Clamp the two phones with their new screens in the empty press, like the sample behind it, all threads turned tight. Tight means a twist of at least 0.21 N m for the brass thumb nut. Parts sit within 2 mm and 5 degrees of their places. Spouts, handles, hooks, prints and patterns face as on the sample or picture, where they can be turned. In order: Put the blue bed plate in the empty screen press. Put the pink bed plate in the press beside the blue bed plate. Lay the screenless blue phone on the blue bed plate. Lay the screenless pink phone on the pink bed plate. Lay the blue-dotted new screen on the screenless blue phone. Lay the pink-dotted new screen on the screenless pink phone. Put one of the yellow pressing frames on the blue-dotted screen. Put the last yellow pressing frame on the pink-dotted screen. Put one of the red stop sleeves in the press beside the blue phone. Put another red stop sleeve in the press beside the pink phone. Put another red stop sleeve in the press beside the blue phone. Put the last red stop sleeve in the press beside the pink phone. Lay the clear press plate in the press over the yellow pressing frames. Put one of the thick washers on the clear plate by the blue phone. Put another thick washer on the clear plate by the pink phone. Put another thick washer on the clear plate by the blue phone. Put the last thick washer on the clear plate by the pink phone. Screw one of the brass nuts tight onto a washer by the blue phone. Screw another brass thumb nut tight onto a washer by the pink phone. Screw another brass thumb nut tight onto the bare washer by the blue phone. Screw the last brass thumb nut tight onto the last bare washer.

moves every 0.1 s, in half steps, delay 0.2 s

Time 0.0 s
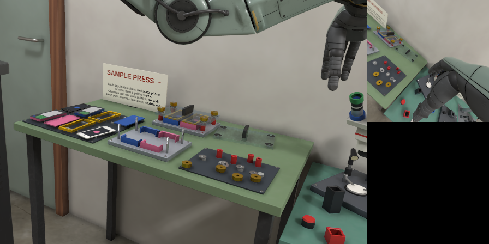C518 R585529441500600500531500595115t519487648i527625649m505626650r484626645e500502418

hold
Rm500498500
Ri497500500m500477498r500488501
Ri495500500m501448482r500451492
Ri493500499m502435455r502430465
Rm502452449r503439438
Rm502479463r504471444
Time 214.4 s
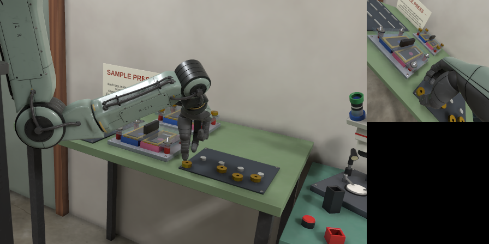C518 R510594476501600502524498597042t519525649i531585650m508586650r487548579e428564429

R500500500
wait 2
R500512500
R500524500
R500528500
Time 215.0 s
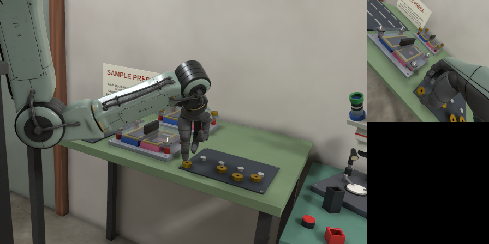C518 R510594476501600502524498597040t519526649i531586650m508585650r487548580e428564429

R500528500500498500500
R500524498
R500516500
hold
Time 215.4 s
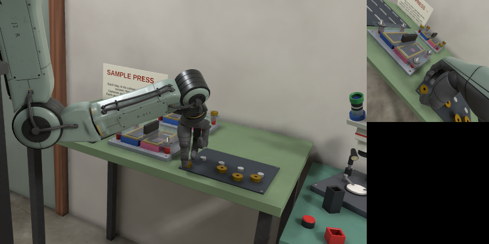C518 R510601476500600502523498597040t519526649i531586650m508585650r487548580e426565428

hold
Rt500502500i500498500m500498500
Rt500506500i500495500m500495500
Ri500495500m500495500
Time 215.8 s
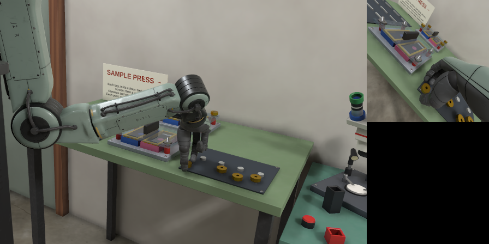C518 R510602476501600502523498597040t519527649i531586650m508585650r487548580e426565428

Rt500505500i500495500m500495500
Rt500505500i500495500m500495500
Rt500505500i500495500m500495500
Rt500505500i500495500m500495500
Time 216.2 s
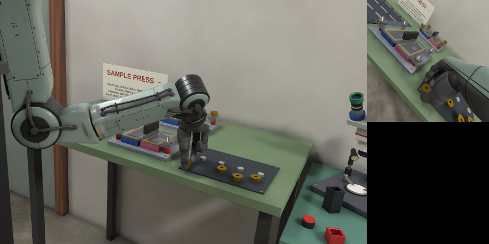C518 R510602476501600502523498597028t519532649i531580650m508579650r487548580e426565428

Rt500501500i500499500m500499500
Rt500505498i499498499m500498498r500500499
Rt501510497i499496499m500496498r500500496
Rt501514496i499494498m500494497
Rt501512497r500500496
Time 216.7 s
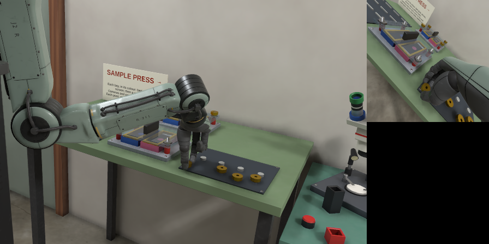C518 R510602476501600502523498597023t519534649i531577650m508577650r487548580e426565428

Rt501512497i499493498m500494498r500500497
Rr500500497
Rr500500497
R500498500r500501497
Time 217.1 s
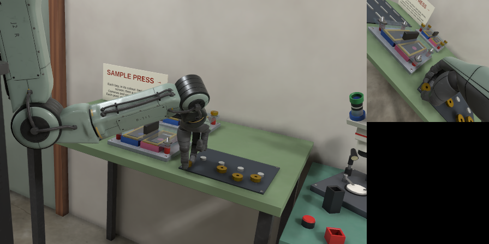C518 R510602476501600502523498597021t520536648i531576650m508576649r487548575e426565428

R500486500
R500472500r500501497
R500466500
R498464502r500501497
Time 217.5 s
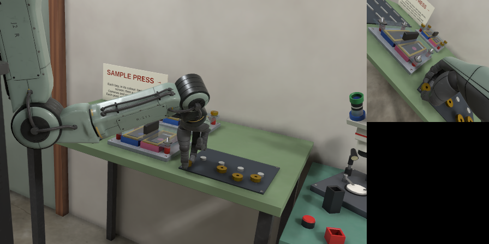C518 R510600476501600502523498597021t520536648i531576650m508576650r487549571e427565428

R495462509500496500500
R488460517500492500500
R477456533500486500500r500501499
R467456548500478500500
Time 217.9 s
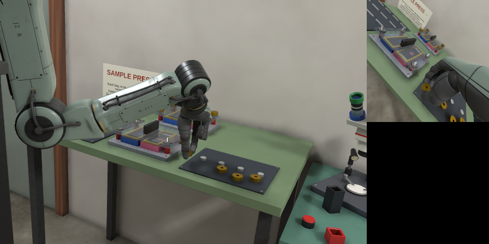C518 R510593477501600502522498598021t520536648i531576650m508576650r487550568e428564429

R457464563500474502500
R448474574500470502500
R444482579500470500500
R442488581500470500500
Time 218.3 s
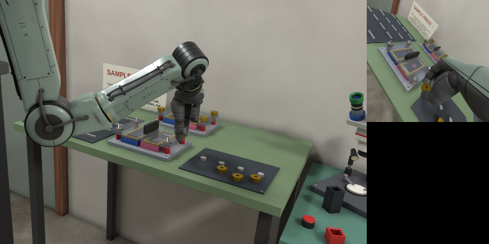C518 R501583489501600501504499600021t520536648i531576650m508576650r487551567e432564432

R442492581500472502500
R443496583502472502500
R443498583502470502500
R442500581502470502500
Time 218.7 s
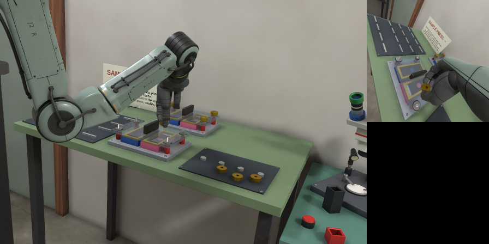C518 R489581505501600500484500599021t520536648i531576650m508576650r487551567e433563437

R442502581502472502500
R442506581502472502500
R450512574502474500500
R457516563502478500500
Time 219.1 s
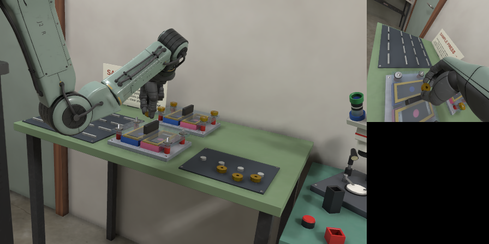C518 R476581523500600501462500593021t520536648i531576650m508576650r487551567e435562444

R472518541502486502500
R486518520502492502500
R495510507
R498504502
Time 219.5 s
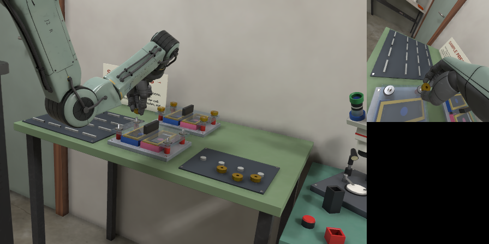C518 R467584536500600500448500585021t520536648i531576650m508576650r487551567e436560451

hold
hold
hold
hold
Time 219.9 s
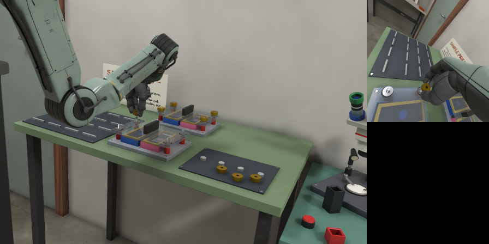C518 R466586537499600501446499584021t520536648i531576650m508576650r487551567e436560451

R500500500
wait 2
R500502498
R502506496
R502510498
R500514500
R500516500
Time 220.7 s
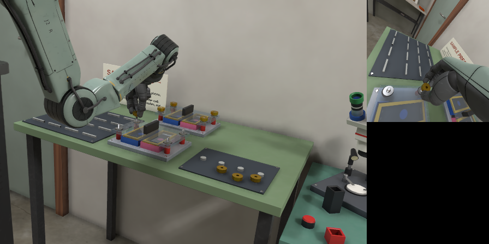C518 R466587536499600501446499584021t520536648i531576650m508576650r487551567e436560451

R500514500500506500500
R498506500500534500500
R498502498500566498500
R498502498500576498500
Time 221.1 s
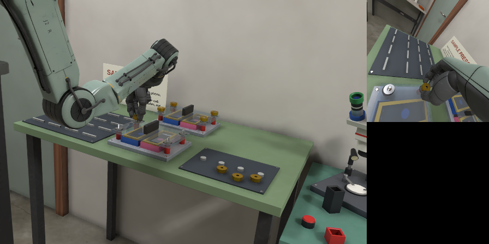C518 R466590537499600501451499587021t520536648i531576650m508576650r487551567e433561448

R498502500500574500500
R500502500500572500500
R500502500502568498500
R498502500502566498500
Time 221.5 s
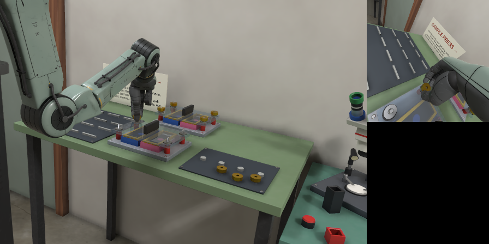C518 R466590536500600501505499600021t519536648i531576650m508576650r487551567e423564439

R500502500500564500500
R500502500500544500500
hold
hold
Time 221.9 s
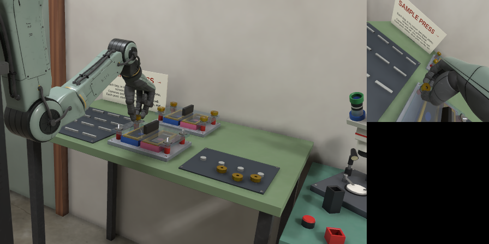C518 R466590537500600501547499588021t519536648i531576650m508576650r487551567e420565435

R504504504t501511497i500495498
R507506507t501505499i500498499m500498499
Rt500501500i500501500m500501500
R503504508t500501500
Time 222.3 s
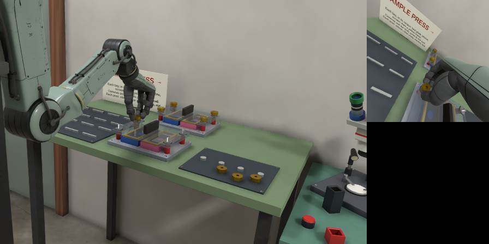C518 R466590537501600501553498585021t519535649i531575649m508575649r487551567e420565435

R492504523500498500500t500501500i500502501m500502501
R486500538500494500500t501502499i500502500m500502500
R497500547500492500500t502503499i500503500m500503500
R515500547502490500500i500503500m500503500
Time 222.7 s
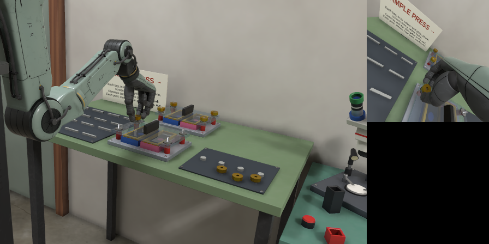C518 R465590539501600501553499585028t517529649i531576650m508576649r487551567e420565437

R536500532502490500500t500506498
R549498511502492500500t497506498
R544498483500492498500t494504499
R530500461500490500500t493500500
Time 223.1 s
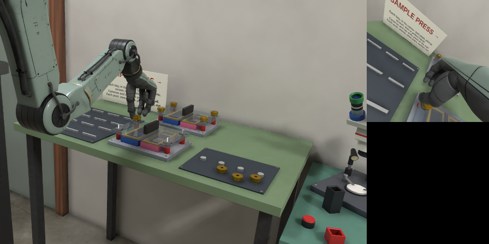C518 R467591547500600501547499588030t524530649i531580650m508579650r487551567e424563444

R505502453502490500500t494497501
R481502458502492500500t496494501
R465500474500492500500t498495501
R455500493498490500500t501495501
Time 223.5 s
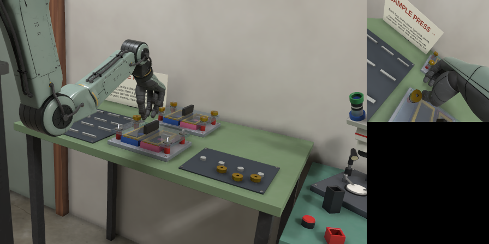C518 R474591541500600501542499591024t518536647i531580650m508580650r487551567e424564441

R459500514500492500500t502497501
R467500532500492500500t505499501
R487500544500492500500t506502500
R507500548500492500500t506505500
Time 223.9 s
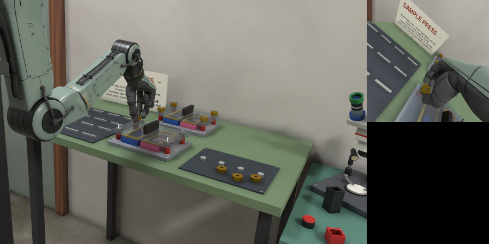C518 R465591539501600502536498593032t513528648i531580650m508580650r487551567e421565437

R530500539500492500500t503508499
R547500521500492500500t499509499
R548498493502492500500t495507499
R539500468502490500500t492502499
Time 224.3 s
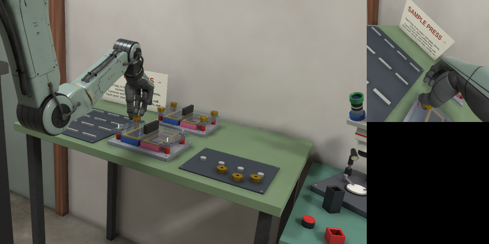C518 R466591548501600501529499596030t526530649i531580650m508580650r487551567e426563446

R517502454500490500500t493497500
R493502452500492500500t494493501
R470502465500492500500t497491501
R456502483500492500500t500491501
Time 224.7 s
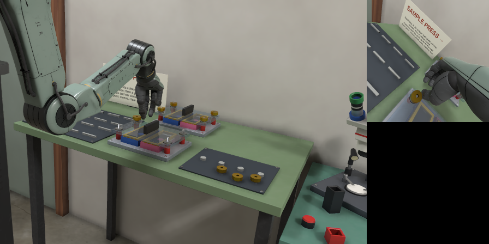C518 R472591543501600502524498597020t519540647i531580650m508580650r487551567e426563443

R454500505498492500500t503493501
R463500526498492500500t505497501
R480500542500492500500t504500501
R501500546500492502500t504504500
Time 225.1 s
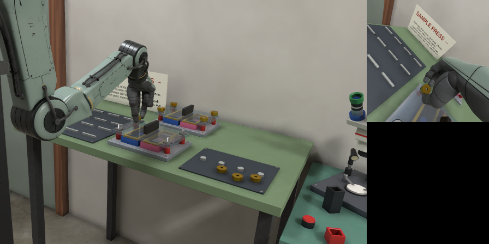C518 R464591539501600501517499599033t516527648i531580650m508580650r487551567e423564439

R522500540500492502500t502507500
R541500528502492500500t499509499
R550498501502490498500t495508499
R546500475502490500500t492504499
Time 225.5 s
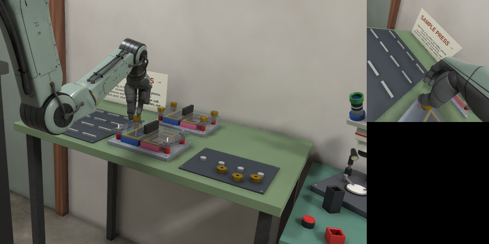C518 R463591547500600501512499599035t525526649i531580650m508580650r487551567e426563445

R525502457500492500500t492498500
R501504452500492500500t494495501
R478502460500492500500t497492501
R461502474500492500500t500492501
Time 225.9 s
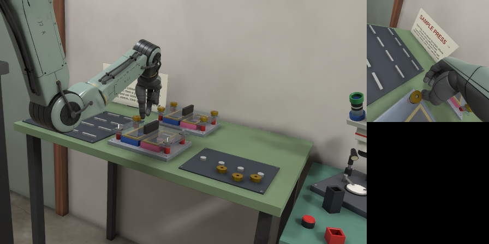C518 R471591544500600502505498600021t519539647i531580650m508580650r487551567e429562446

R455502495498490500500t504493501
R458502517498492500500t506497501
R472500535500492500500t507501501
R489498547500492502500t506505500
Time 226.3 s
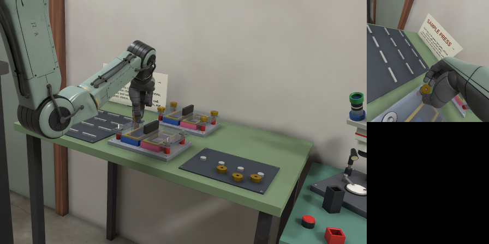C518 R465591538500600502499498600032t513528648i531580650m508580650r487551567e425564440

R515498545500492502500t503508499
R536500534502492500500t500509499
R547500509502492500500t495507499
R546500483500490500500t492502499
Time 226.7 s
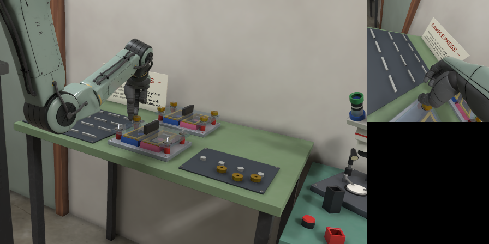C518 R462591547500600501492499600031t526530649i531580650m508580650r487551567e429562448

R532500464500492500500t492497500
R511502453500492500500t494493501
R485502455500492500500t497491502
R466502467500492500500t500491502
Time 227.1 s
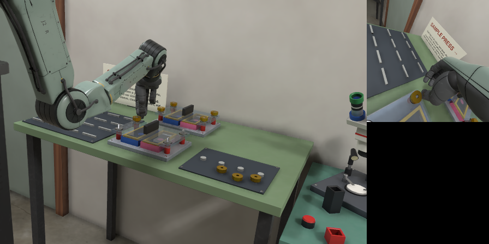C518 R470591545500600502486498599021t519540647i531580650m508580650r487551567e431561449

R456502487500492500500t504493501
R457500509500492500500t506497501
R467500530500492500500t505501500
R483498544500492500500t504504500
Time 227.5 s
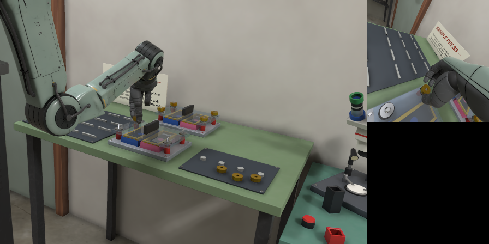C518 R463591538500600502480498598034t516527649i531580650m508580650r487551567e427563443

R507498546500492500500t502506499
R528500537500490500500t499508499
R544500517500490500500t495507499
R549500493500492500500t492502499
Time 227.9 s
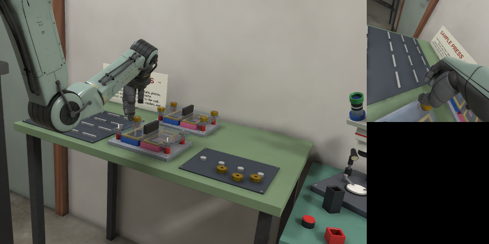C518 R459591546500600501474499597034t525527649i531580650m508580650r487551567e429562448

R539500470500492500500t492498500
R519502454500492500500t494494501
R495502452500492500500t498494501
R474502461500492500500t500494501
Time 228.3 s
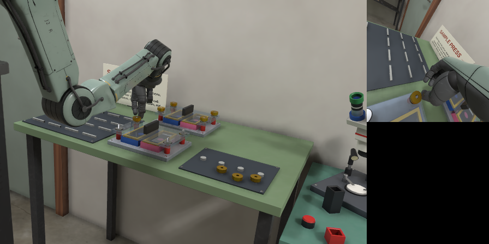C518 R468591546500600501468499595023t518538647i531580650m508580650r487551567e434560452

R460500482500492500500t503496501
R454500503500492500500t504499501
R460500522498492500500t505502500
R474500539500492500500t504505499
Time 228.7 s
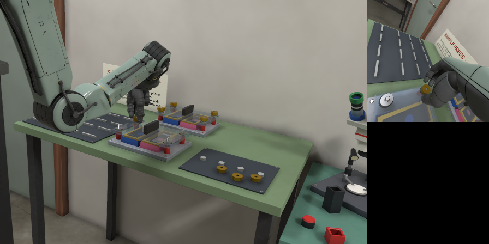C518 R463591538500600502461498592034t515527649i531580650m508580650r487551567e430562446

R499498546500492500500t502507499
R521498544500492502500t498509499
R541500528500492500500t495506499
R553500504502490500500t492502499
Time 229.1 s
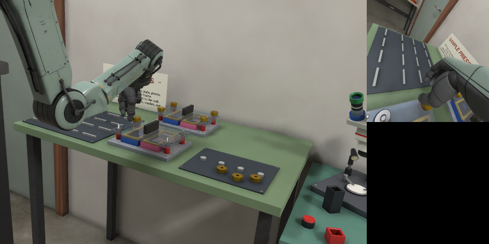C518 R458591545500600501456499590030t525531649i531580650m508580650r487551567e433560453

R542500477502490500500t494498500
R526500459500492500500t496495501
R501500454500492500500t498494501
R486500459500492500500t501494501
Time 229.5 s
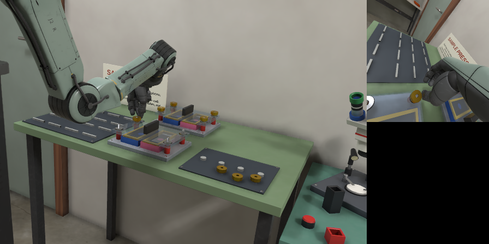C518 R467591544499600501450498586024t517537647i531580650m508580650r487551567e437559454

R487500473t503496501
R497500488t505498501
R502500496t503500500m500501500r500499503
Rt502501500r500499506
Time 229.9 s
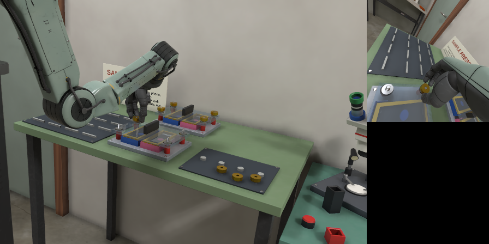C518 R466591537499600502446498584030t516531648i531580650m508580650r487551567e435560450

Rt501502500i500501500r500499507
Rr500499507
Rt501502500i500499500m500498500r500498507
Rt500505500i500496500m500495500
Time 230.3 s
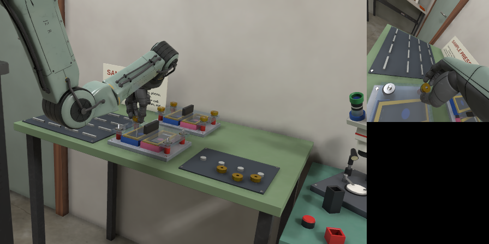C518 R466591537499600501446498584030t519531649i531580650m508580650r487550573e435560450

Rt500505500
Rt500505500i500496500m500495500
Rt500499500i500495500m500499500
Rt501510497i499496499m500496498r500500499
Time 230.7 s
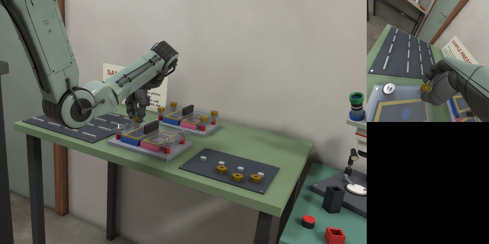C518 R466591537499600501446498584023t519535649i531577650m508576650r487548579e435560450

Rt502521493i498492497m499491496r500500497
Rt503526491i498490496m499489495r500500496
Rt502520494i499492497m500491496
Rt502521493i499490497m500490496r500500497
Rt503524492i498489497m500489496r500500497
